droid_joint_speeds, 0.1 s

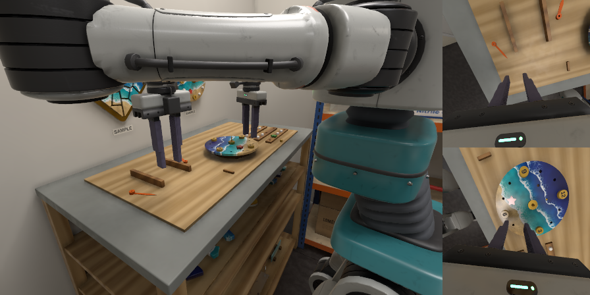R joints 90 33 -90 101 -91 90 -4, 455 -122 89, 1 0 -100, 95 -32 0, 43. L joints 92 62 -87 112 93 -94 -130, 419 285 121, 0 0 -100, -2 -100 0, 37. Torso joints 376. Base. Camera -15 566 334, 63 -69 -35, -75 -67 -2

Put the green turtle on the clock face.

[-0.05, 0.67, 0.02, 0.15, -0.02, -0.03, -1.04, 0.67, 0.00, 0.00, 0.00, 0.00, 0.00, 0.00, 0.00, 0.71, 0.000, 0.000, 0.000, 0.00]
